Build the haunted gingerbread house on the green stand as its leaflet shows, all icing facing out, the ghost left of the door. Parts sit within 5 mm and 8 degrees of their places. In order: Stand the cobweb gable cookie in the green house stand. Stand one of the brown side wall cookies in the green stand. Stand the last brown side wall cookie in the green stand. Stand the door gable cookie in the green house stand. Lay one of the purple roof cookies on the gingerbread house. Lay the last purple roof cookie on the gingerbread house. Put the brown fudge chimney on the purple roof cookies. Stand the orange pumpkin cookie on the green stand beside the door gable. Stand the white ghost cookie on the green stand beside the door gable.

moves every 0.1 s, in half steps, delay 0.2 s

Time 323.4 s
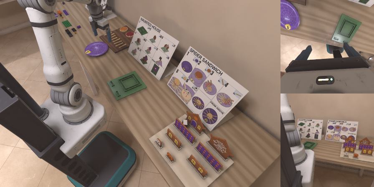C552 R441655482500600501579500439110e419560400

hold
B496500500
B486500500
B473500500
B463500501
B458500501
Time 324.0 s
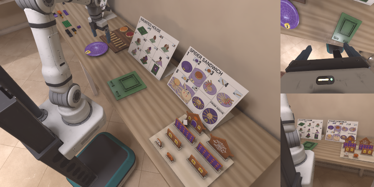C552 R439656479500600500579500439110e417560398

B457500501
B462500502
B471500502
B483500502
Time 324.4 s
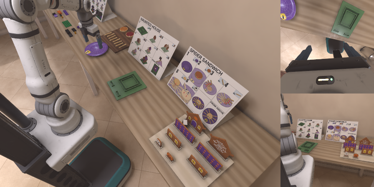C552 R428655465500600501579500439110e407560385

B494500498
B500500490
B501500477
B502500461
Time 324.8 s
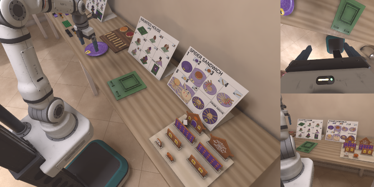C552 R425656461500600501579500439110e402560379

R502500498 B503499446
B504499433
B503499420
R498498498 B504498408
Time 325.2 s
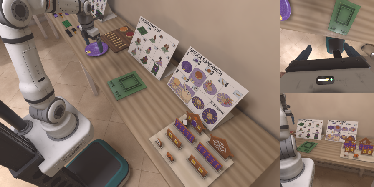C552 R434656458500600501575500434110e405560378

B505497399
R508502499 B504498392
B502498385
B505493387
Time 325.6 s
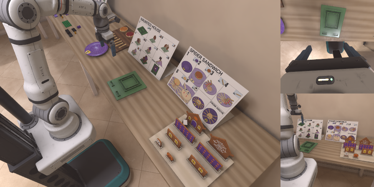C552 R456656449500600501561500421110e412560376

R509500497 B505492387
R504500499500502500500 B503494387
B505491393
B508487409
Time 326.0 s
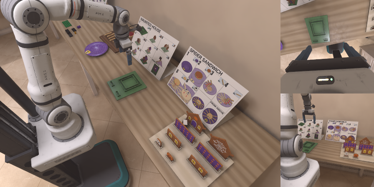C552 R481656431500600500539500408110e419560372

B504490419
B502490423
R493498505 B503485439
B503484443
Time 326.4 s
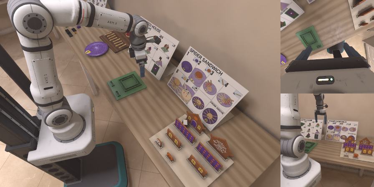C552 R499655411501600500517500401110e426560366

B502485447
R495498505500498500500 B504483462
B504482477
hold
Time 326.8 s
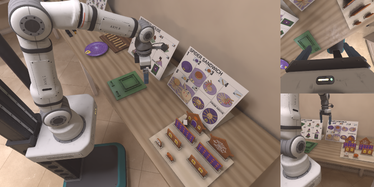C552 R505655400501600500507500400110e428560362

R495500505
hold
hold
hold
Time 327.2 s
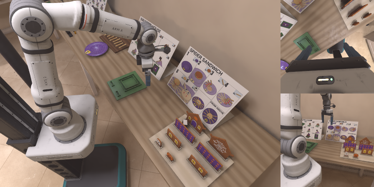C552 R507655397501600500505500400110e430560361

hold
hold
hold
hold
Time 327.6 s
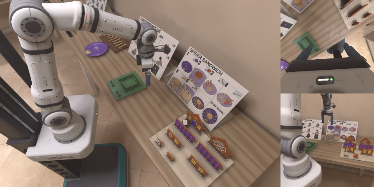C552 R507656397501600500505500400110e430560361

B500500500
R500506500e500508500
R498518500e500520500
R500534500e500534500
R502546500e502542500
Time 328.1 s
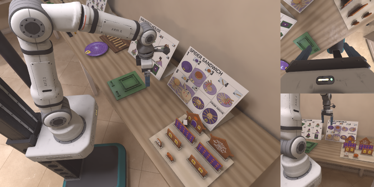C552 R506657397501600500505500400110e429561361

R500556500e506546503
R500552500e504544501
R500544500e500542500
R498540500e498542500
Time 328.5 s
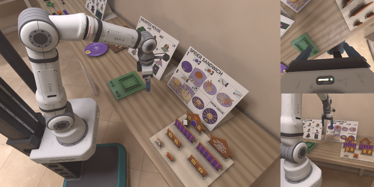C552 R507667397501600500505500400110e430568362

R498540500e498542500
R500540500e500542500
R500542500e500542500
R500542500e500542500
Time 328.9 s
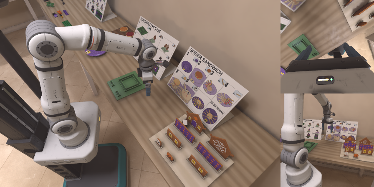C552 R507676397501600500505500400110e430577362

R500540500e500542500
R500540500e498542500
R500536500e496542499
R500528500e494538497
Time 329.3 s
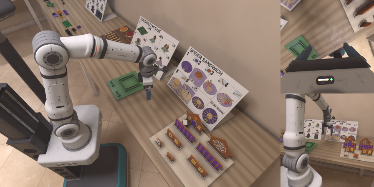C552 R507684397501600500505500400110e430586362

Re496522497
hold
hold
hold
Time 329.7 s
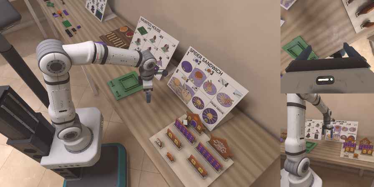C552 R507689397501600500505500400110e430593361

hold
R509500494
R521500485500502498460
R539500472501506494460
R556500461502512488460
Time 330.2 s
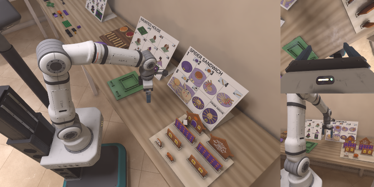C552 R507689397501600500505500400110e430593362

R571498454501518482460
R580496449502526478460
R585496444504530478460
R590496439505532481460
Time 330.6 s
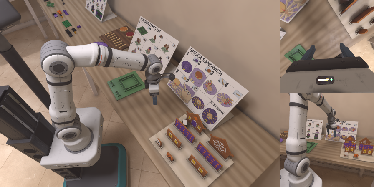C552 R518689390508600501497501400080e433594360

R593496435503534484465
R593496435500536490500
R593496433499536492500
R595498434499536492500
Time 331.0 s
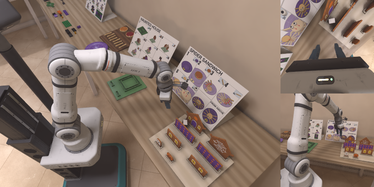C552 R537688377521598501475506403044e440596358

R595496432499536494500
R595496434499536494500
R593496431495536495500
R589496430490536498500
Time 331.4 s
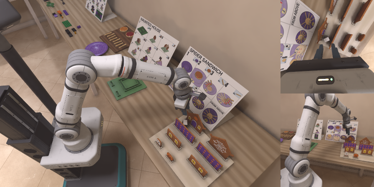C552 R556687363525597494451508413027e454602356

R587496432486536500500
R585500434484534497500
R578504441487530496500
R566508447489524496500
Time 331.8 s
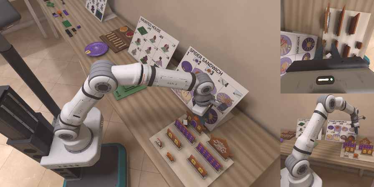C552 R575686349523596483430504428027e471613354

R552514456490516496500
R538520468492510497500
R522520479
R512516488
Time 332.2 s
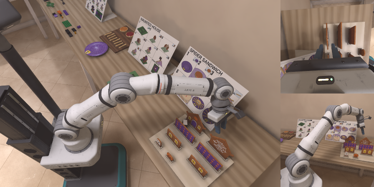C552 R589688337521593471419500442027e484626352

R505508495
hold
hold
hold
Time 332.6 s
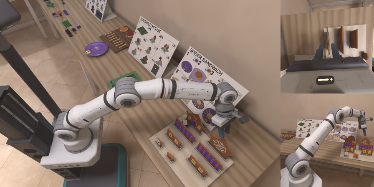C552 R593691334521593469417500444027e488631351

hold
R500504498
R499510496
R500522490
R502530486
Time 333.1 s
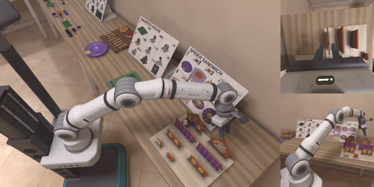C552 R593692334521593469417500443027e488631351

R505538485
R507542485
R506538487
R506530489
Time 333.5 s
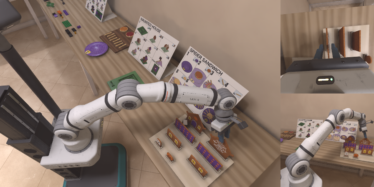C552 R594698331521593469417500444027e489632350

R503520492
R503512496
hold
hold
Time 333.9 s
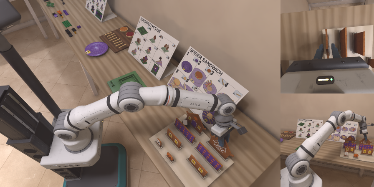C552 R595704329521593469417500444027e491635349

R498500500500500500472
hold
hold
R500498500
hold
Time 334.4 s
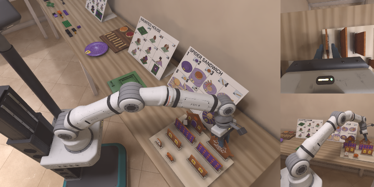C552 R595705329521593469417500444023e491635349

hold
hold
R500494500
R500490500
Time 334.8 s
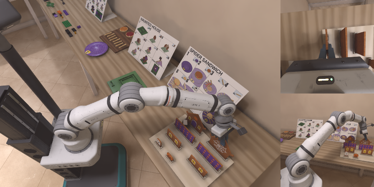C552 R595705329521593469417500444006e491635349

R500482500
R500474500
R500466500
R500466500
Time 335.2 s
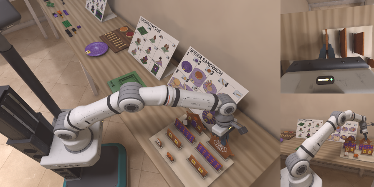C552 R595702329521593469417500444006e491635349

R500474500
R500482500
hold
hold
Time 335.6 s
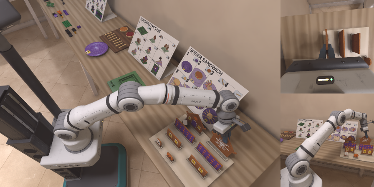C552 R595696329521593469417500444006e490634349

hold
R496486499
R492472501500498500500
R485448505502494500500
R480432511504488503500
